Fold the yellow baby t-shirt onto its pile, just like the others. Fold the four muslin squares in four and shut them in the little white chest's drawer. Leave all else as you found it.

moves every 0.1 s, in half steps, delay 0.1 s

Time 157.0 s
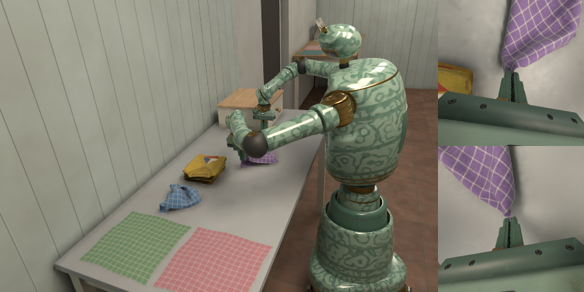C525 R543681658497600492410501544002e602603700 L509681589509598518590499456003e520622509

R491522505506500498500 L491522505
L497510503
hold
hold
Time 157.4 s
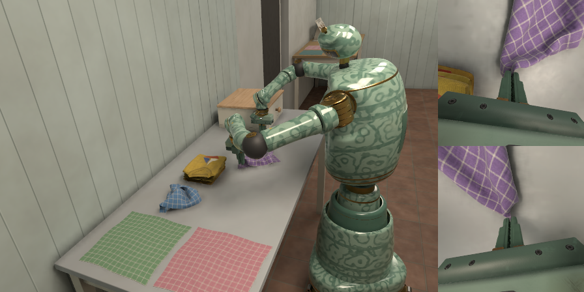C525 R541685659498600495410501544002e600605699 L508685590508598516590500456003e520623511

hold
L500498500498500501521
L500496500
hold
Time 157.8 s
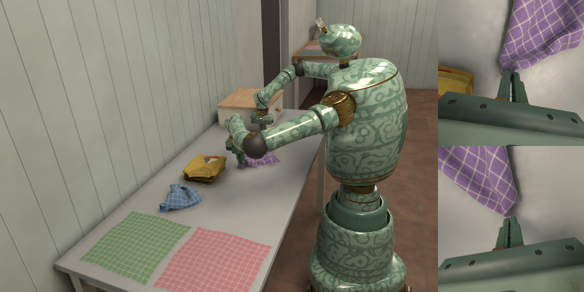C525 R541685659498600495410500544002e600605699 L508685590508599515590500456024e519623511

L502494499501498502500
L503474497497494503500
L507454494493490504500
L512450492490486503500
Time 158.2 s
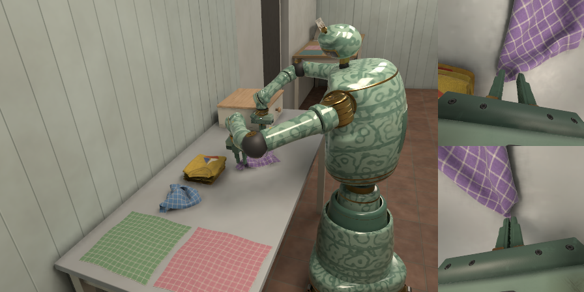C525 R541685659498600495410500544002e600605699 L508681590506599514591500459024e519620511

L519460493488480503500
L534478501490474503500
L551494511492470500500
L568502523492468500500
